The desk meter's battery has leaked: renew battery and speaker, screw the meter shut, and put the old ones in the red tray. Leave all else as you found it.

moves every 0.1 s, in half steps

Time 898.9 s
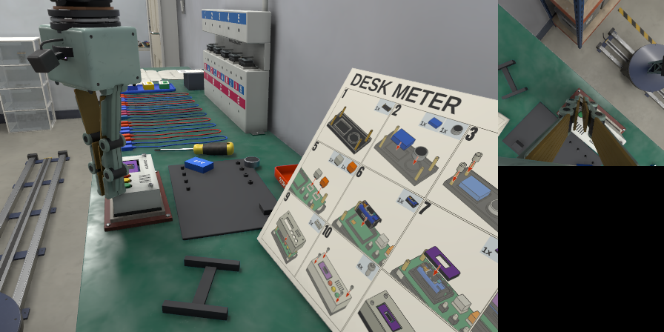C523 R445566386500600501416499555007e378387407

R508500497498420499500
R508500497498420499500
R509500500498420499500
R508500502499418497500
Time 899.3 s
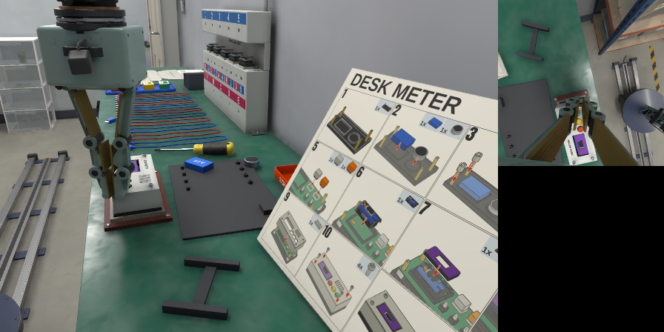C523 R447566386499600500400499496007e379388408

R507500504501418498500
R505500503500436500508
R504502502500468500500
hold
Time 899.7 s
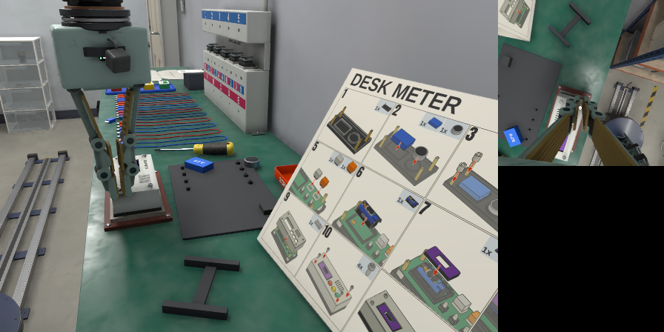C523 R448566386500600500412500452007e380388408

hold
hold
hold
R498502499500516500500
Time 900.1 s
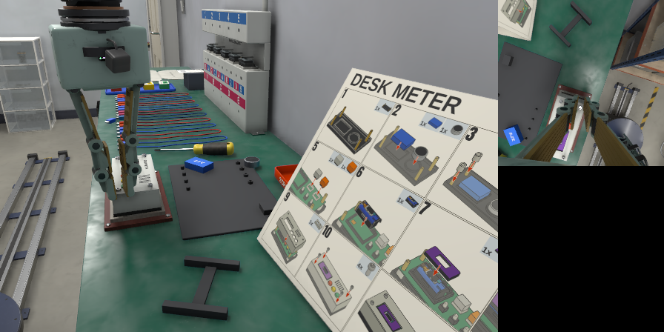C523 R448566386500600500412500452015e380388408

R494500499500550500500
R492500498500574500500
R492500498500582500500
R491500500500582500500
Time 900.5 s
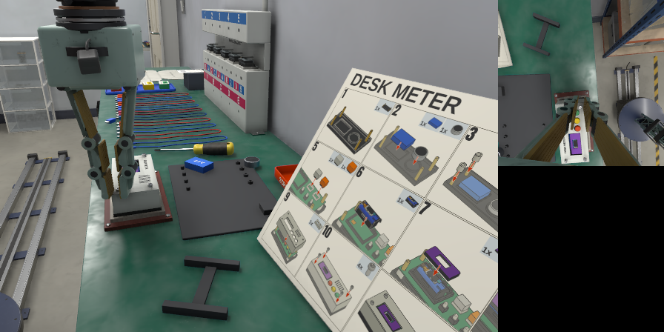C523 R447566386500600500400500498015e379387408

R491500500500582500500
R492500503500580500500
R494502504500578500500
R493502505500578500500
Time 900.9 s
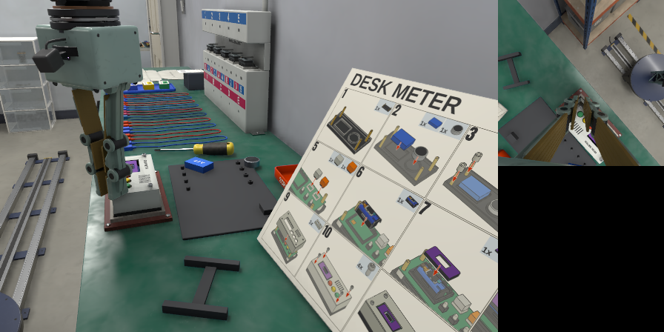C523 R445566386501600500417500556015e378387408

R495502506500578500500
R494502508499578502500
R496502507501572503492
R499502506500544500500
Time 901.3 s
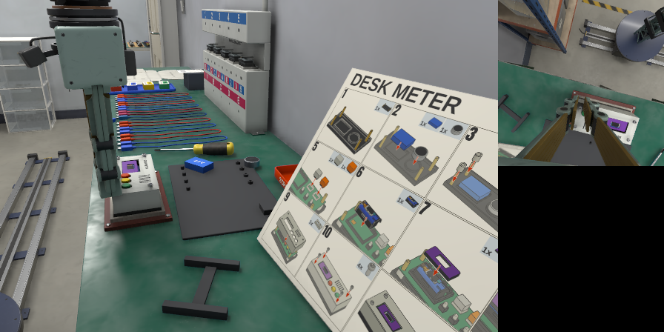C523 R444566388500600500462500593015e378386409

R501502503500514500500
hold
hold
hold
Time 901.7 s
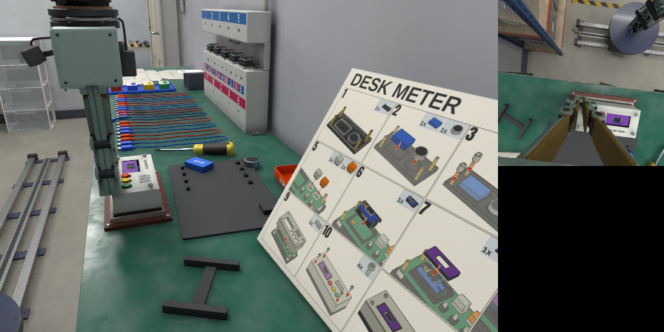C523 R444566388500600500468500595008e378386409

R501500498500494500500
R502500496500466500500
R504500493500438500500
R504500493500424500500
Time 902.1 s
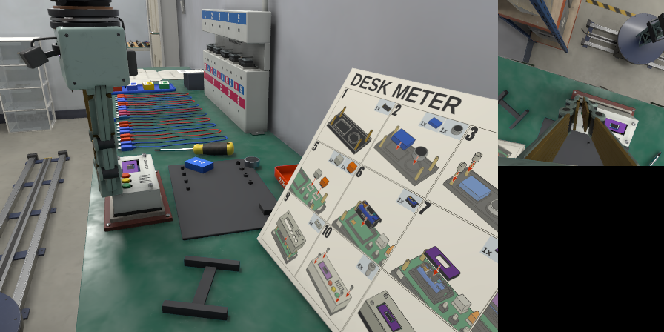C523 R444566387500600500446500584008e378386408

R505500494500422500500
R507500495500422500500
R507500495500422500500
R508500497499420497500
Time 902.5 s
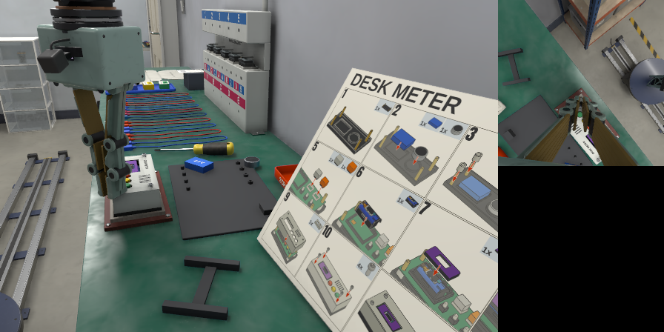C523 R446566386499600501408499539008e379387407

R508500497499420497500
R509500500498420499500
R508500502500418500500
R508500502500420500507
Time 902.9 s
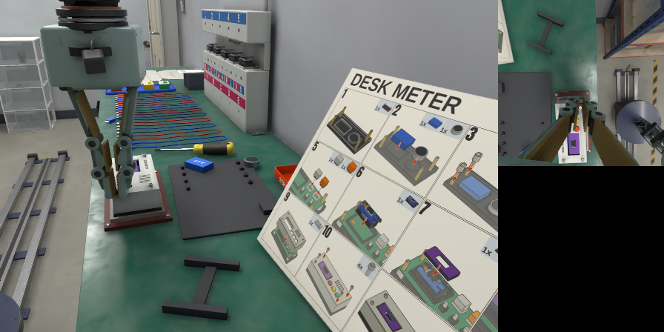C523 R448566386499600500403500477008e380388408

R505500503500442500500
R504500502498474499500
R500502500
hold
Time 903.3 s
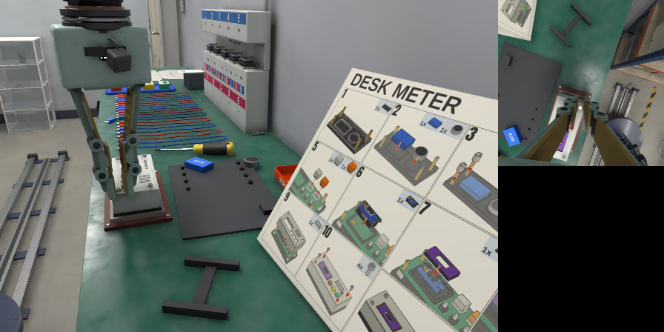C523 R448566386500600500412499452015e380388408

R498500499501522498500
R495500497500556500500
R490500497502576501500
R491500500500582500500
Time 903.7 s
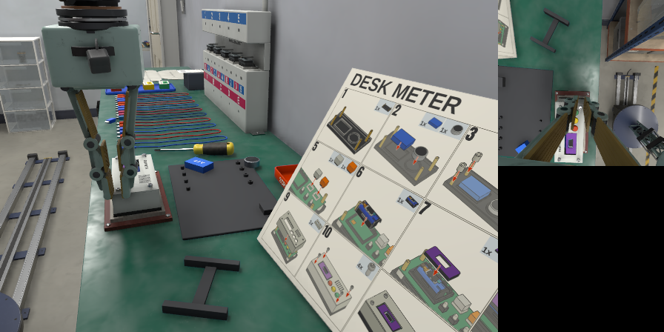C523 R447566386500600500401500485015e379388408

R491500500500582500500
R492500503500580500500
R492500503500578500500
R494500504500578500500
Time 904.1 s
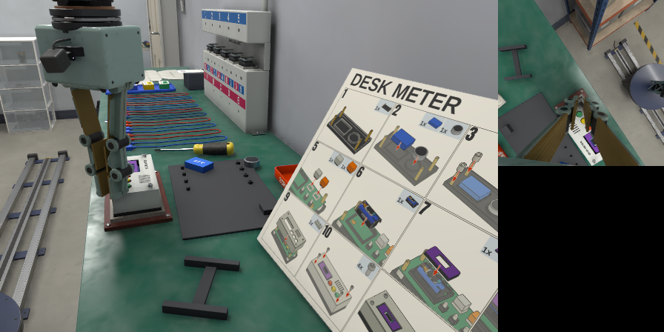C523 R445566386500600500411500546015e378387408

R494500504500578500500
R493500505500578500500
R494502508500578500500
R496502507500568500493
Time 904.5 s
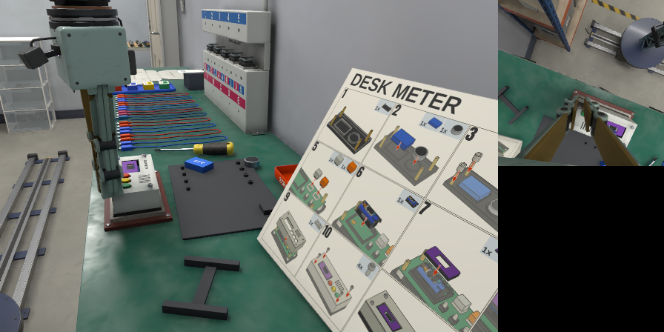C523 R444566387500600500453500588015e378386408

R500502504500538500500
hold
hold
R500500500502490501500
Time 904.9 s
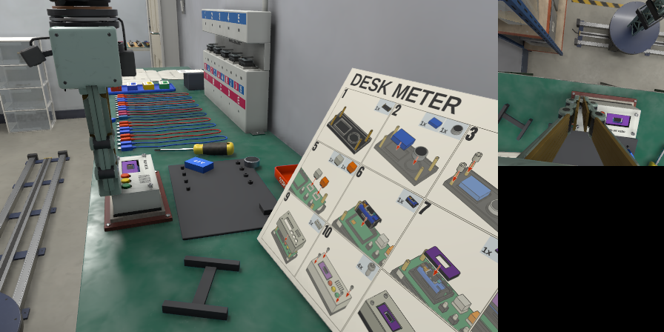C523 R444566388500600500468500595008e378386409

R502500496502460501500
R504500493500432500497
R505500494498422499500
R505500494498422499500
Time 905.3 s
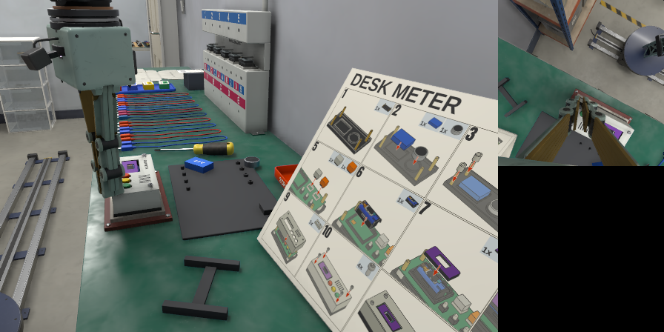C523 R444566387500600500432500573007e378387408

R507500495500422500500
R507500495500420500500
R508500497498420499500
R508500497499420497500
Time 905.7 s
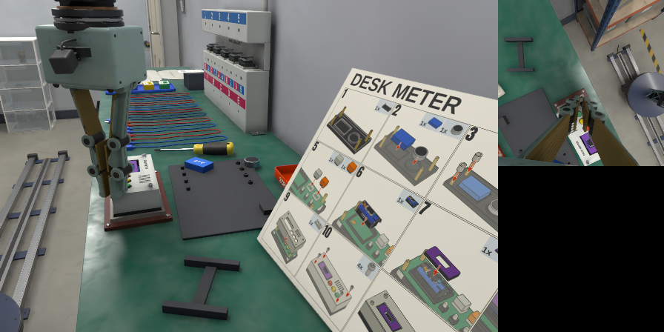C523 R446566386499600500402499520007e379387408

R509500500501420498500
R509500500500420500500
R508500502498422499500
R505500503498448499500
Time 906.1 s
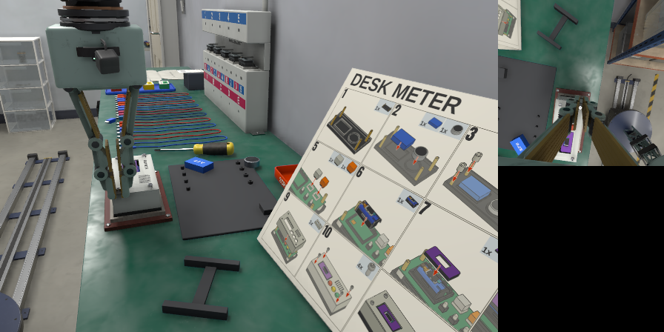C523 R448566386499600500408500460007e380388408

R502500501500480500500
hold
hold
R500500500501500498508
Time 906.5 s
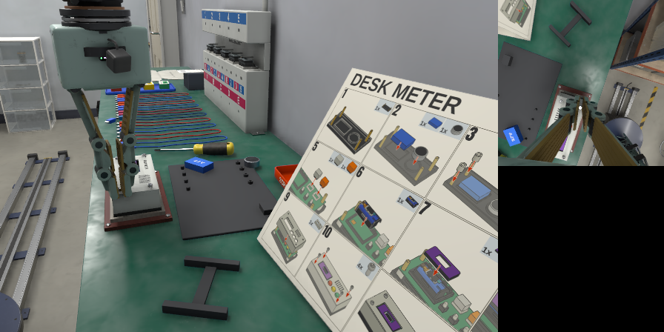C523 R448566386499600500412500452007e380388408

hold
hold
hold
R500502500499504502500
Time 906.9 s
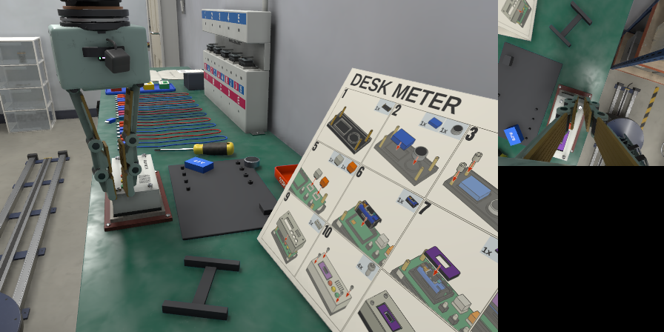C523 R448566386500600501412500452015e380388408

R496500498499528502500
R494500499500560500500
R492500498500578500500
R491500500500582500500
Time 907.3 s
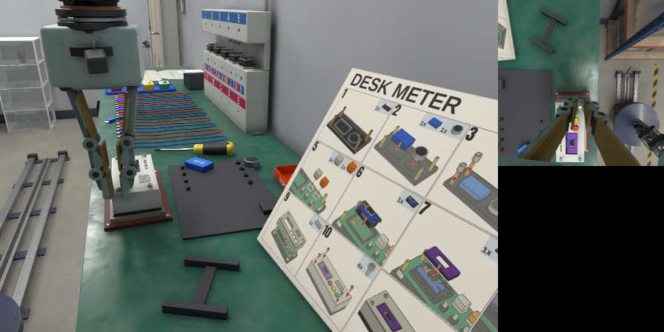C523 R447566386500600500401500488015e379388408

R491500500500582500500
R490500502500580500500
R492500503500580500500
R492500503500578500500
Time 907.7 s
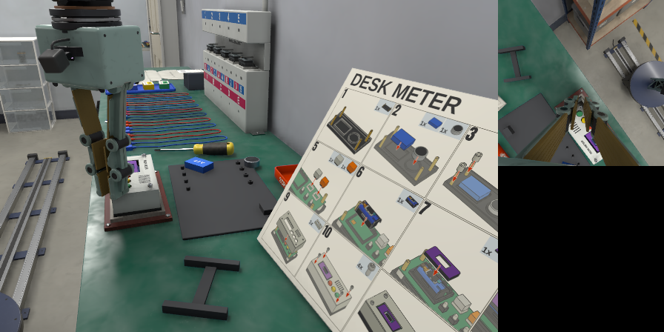C523 R445566386500600500413500549015e378387408

R494500504500578500500
R495500506500578500500
R495500509499578502500
R496500507499562502492
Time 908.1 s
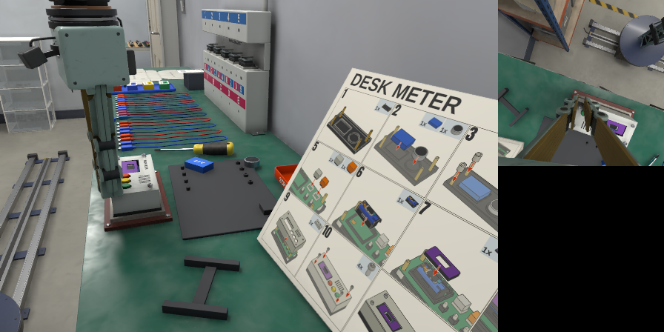C523 R444566387500600500456500590015e378386409

R498502504500532500500
hold
hold
R503500499500484500500
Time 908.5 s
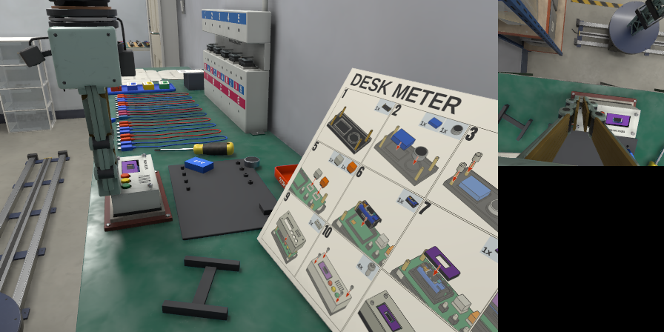C523 R444566388500600500469500595008e378386409

R505500496500452500500
R504500493500428500500
R504500493500422500500
R505500494500422500500
